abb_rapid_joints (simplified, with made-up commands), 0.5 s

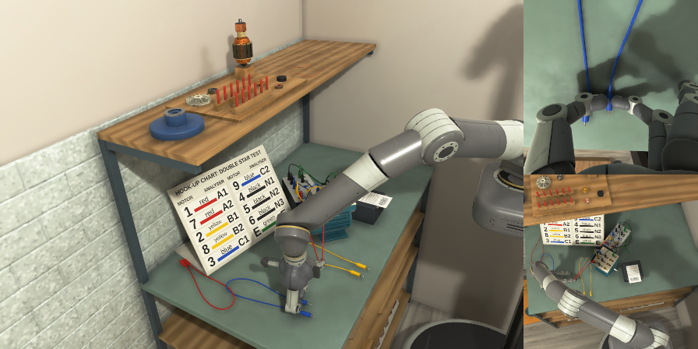R joints -57 67 -21 68 4 62 99, 540 453 7, -1 -9 -100, 15 -98 9, 4, tips 0 -16 158, 30 115 165, 0 11 160, -30 138 142. Torso joints 849. Base. Camera 160 1200 910, 47 -73 -49, -86 -51 -6
MoveAbsJ [-56.8,67.3,-21.2,67.9,3.7,61.9,98.9], v10, fine, tool0;
g_MoveTo 3.9;
Set_thumb [0.0,-16.2,157.9];
Set_index [30.3,114.7,165.0];
Set_middle [0.0,11.0,160.2];
Set_ring [-30.3,137.9,142.2];
Set_torso [849.2];
Set_base [0.0,0.0,0.0];

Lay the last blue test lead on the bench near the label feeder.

MoveAbsJ [-57.8,67.1,-20.9,69.7,7.6,57.7,103.5], v50, fine, tool0;
g_MoveTo 0.0;
Set_thumb [0.0,-8.2,153.9];
Set_index [30.3,108.8,168.8];
Set_middle [0.0,-2.5,152.6];
Set_ring [-30.3,123.9,157.5];
Set_base [-0.2,0.0,0.2];
